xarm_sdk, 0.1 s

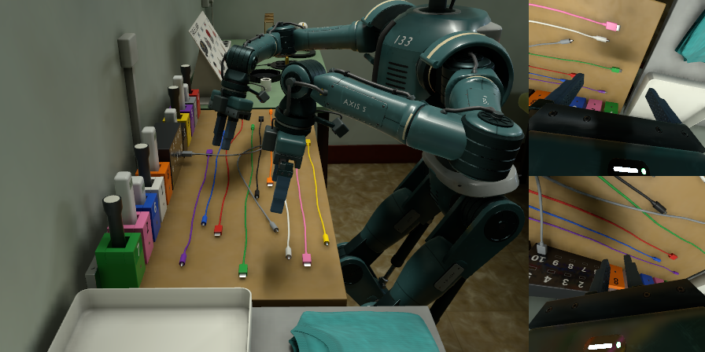R 517 -66 117, 29 19 -94, -57 82 0, 26. L 428 328 180, 21 -3 -98, 14 99 0, 110. Base. Camera 541 1215 638, -9 -90 -43, -99 11 -2
right.set_servo_cartesian([517.1, -65.9, 117.4, -179.7, 20.3, -145.0])
right.set_gripper_position(199)
left.set_servo_cartesian([427.9, 328.2, 179.9, 180.0, 12.2, 171.7])
left.set_gripper_position(850)
base.move(0.0, 0.0, 0.0)

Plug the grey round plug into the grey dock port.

right.set_servo_cartesian([502.9, -32.7, 114.4, -179.7, 20.3, -135.5])
base.move(0.1, 0.0, 0.0)
